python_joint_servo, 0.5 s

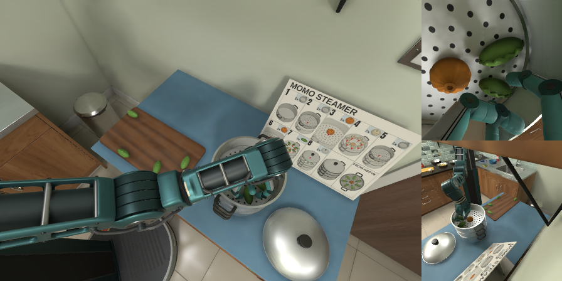R joints 9 49 54 22 -96 108, 615 -89 157, -12 -27 -96, -39 -87 30, 45, tips 0 30 107, 27 16 152, -27 16 152. Torso joints 741. Base. Camera 437 -174 739, 23 44 -87, 90 -44 1
arm.servo_j([0.163, 0.847, 0.944, 0.387, -1.676, 1.888])
arm.gripper.move(0.045)
arm.move_thumb(0.000, 0.030, 0.107)
arm.move_index(0.027, 0.016, 0.152)
arm.move_middle(-0.027, 0.016, 0.152)
torso.move(0.741)
base.move(0.000, 0.000, 0.000)

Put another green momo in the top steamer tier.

arm.servo_j([0.166, 0.711, 1.465, 0.490, -1.886, 2.021])
arm.gripper.move(0.046)
arm.move_thumb(0.000, 0.030, 0.106)
arm.move_middle(-0.028, 0.016, 0.152)
base.move(0.000, 0.000, 0.001)
